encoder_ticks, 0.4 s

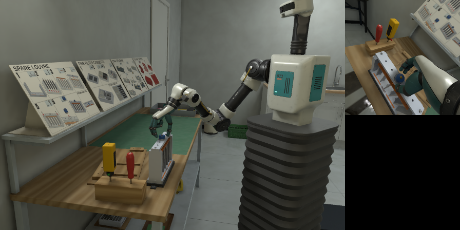R joints 13 27 118 21 -91 30, 478 -333 200, 4 13 -99, 96 -28 0, 40, tips 15 19 124, 24 74 126, 6 74 125, -10 40 65, -22 39 58. Torso joints 446. Base. Camera 1118 667 580, -56 -80 -23, -82 57 2
2196,2360,3389,2290,1011,2389,40,15,19,124,24,74,126,6,74,125,-10,40,65,-22,39,58,446,0,0,2048

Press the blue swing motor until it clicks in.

2215,2370,3401,2303,983,2397,40,15,19,124,24,74,125,6,74,125,-10,40,66,-22,39,60,446,0,0,2048
